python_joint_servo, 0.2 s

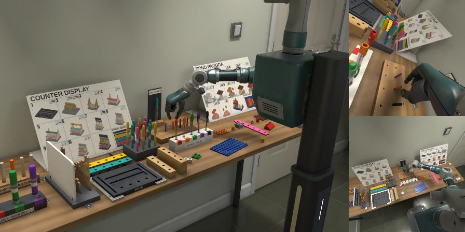R joints 66 28 -78 80 76 -46 -20, 619 29 92, 11 1 -99, 41 91 5, 7, tips 15 31 124, 15 63 126, 7 44 75, -10 40 66, -21 39 59. Torso joints 711. Base. Camera -709 1152 785, 71 -60 -37, -64 -77 4
arm.servo_j([1.159, 0.483, -1.369, 1.389, 1.334, -0.812, -0.347])
arm.gripper.move(0.007)
arm.move_thumb(0.015, 0.031, 0.124)
arm.move_index(0.015, 0.063, 0.126)
arm.move_middle(0.007, 0.044, 0.075)
arm.move_ring(-0.010, 0.040, 0.066)
arm.move_little(-0.021, 0.039, 0.059)
torso.move(0.711)
base.move(0.000, 0.000, 0.000)

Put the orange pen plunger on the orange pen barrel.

arm.servo_j([1.148, 0.476, -1.372, 1.377, 1.330, -0.803, -0.359])
